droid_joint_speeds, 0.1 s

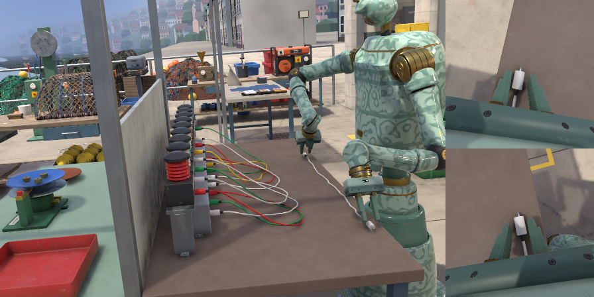R joints 82 36 -128 119 -159 113 -32, 305 -291 33, 1 -57 -82, -100 -1 0, 27. L joints -7 20 14 114 30 -124 122, 301 504 34, 0 57 -82, 100 1 0, 27. Torso joints 388. Base. Camera 769 1684 593, -3 -97 -25, -100 5 -7

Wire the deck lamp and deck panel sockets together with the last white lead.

[-0.12, -0.05, -0.01, -0.16, -0.04, -0.09, 0.00, 0.75, -0.02, 0.05, -0.10, -0.15, -0.08, 0.20, 0.04, 0.75, -0.001, 0.000, 0.000, 0.00]
